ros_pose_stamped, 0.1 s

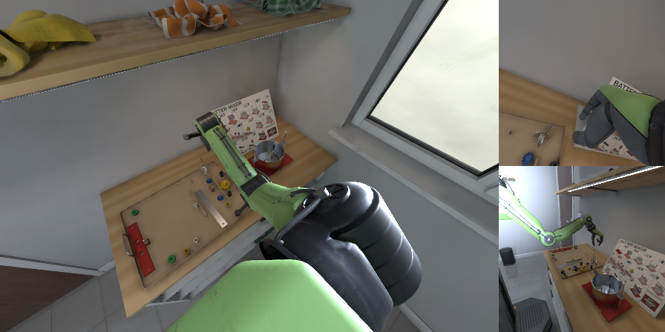R 651 -258 213, 0 3 -100, 94 -33 -1, 14, tips 15 26 124, 15 67 125, 7 44 74, -10 40 66. Base. Head -41 53. Camera 107 -49 776, 46 -40 -80, -65 -76 0
pose: {position: {x: 0.6508, y: -0.2585, z: 0.2128}, orientation: {x: -0.817, y: -0.577, z: -0.006, w: 0.012}}
gripper: {position: 0.0142}
thumb: {thumb_x: 0.0149, thumb_y: 0.0263, thumb_z: 0.1241}
index: {index_x: 0.0152, index_y: 0.0672, index_z: 0.1253}
middle: {middle_x: 0.0067, middle_y: 0.0438, middle_z: 0.0745}
ring: {ring_x: -0.0099, ring_y: 0.0405, ring_z: 0.0660}
base: {forward: 0.0000, left: 0.0000, turn_left: 0.000}
head: {pan: -0.713, tilt: 0.919}

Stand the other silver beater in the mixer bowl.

pose: {position: {x: 0.6622, y: -0.2279, z: 0.2029}, orientation: {x: -0.782, y: -0.624, z: -0.005, w: 0.004}}
gripper: {position: 0.0144}
thumb: {thumb_x: 0.0151, thumb_y: 0.0266, thumb_z: 0.1241}
index: {index_x: 0.0151, index_y: 0.0673, index_z: 0.1252}
middle: {middle_x: 0.0066, middle_y: 0.0435, middle_z: 0.0739}
ring: {ring_x: -0.0099, ring_y: 0.0405, ring_z: 0.0661}
head: {pan: -0.711, tilt: 0.919}
